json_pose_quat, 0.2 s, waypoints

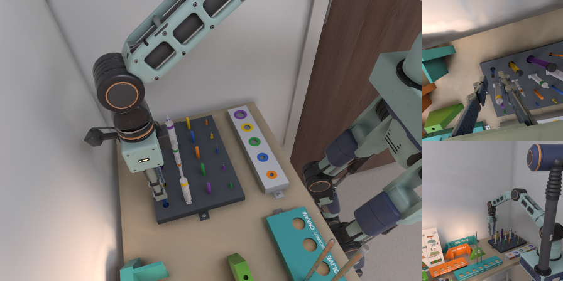R 657 120 90, -1 0 -100, 18 -98 0, 27. Base. Camera 538 466 608, -1 -67 -75, -99 9 -6
{"arm": {"position": [0.657, 0.120, 0.090], "rotation": [0.002, 0.996, 0.092, -0.003], "gripper": 0.027}, "base": [0.000, 0.000, 0.000]}

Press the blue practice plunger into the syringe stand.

{"arm": {"position": [0.657, 0.120, 0.083], "rotation": [-0.002, 0.996, 0.092, 0.002]}}
